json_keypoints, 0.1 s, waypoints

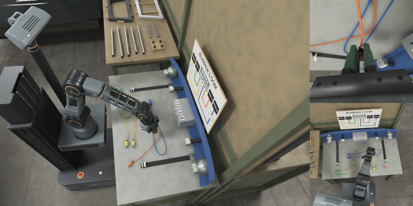R 487 -130 91, 29 -11 -95, 69 71 13, 12. Base. Camera 401 -647 1092, 10 57 -81, 99 -13 3
{"arm": {"points": [452.6, -117.3, 205.7, 475.8, -141.6, 89.4, 498.2, -118.5, 93.6]}, "base": [0.0, 0.0, 0.000]}

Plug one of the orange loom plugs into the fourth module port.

{"arm": {"points": [498.7, -92.9, 200.5, 522.3, -109.0, 83.5, 529.7, -90.3, 84.2]}}
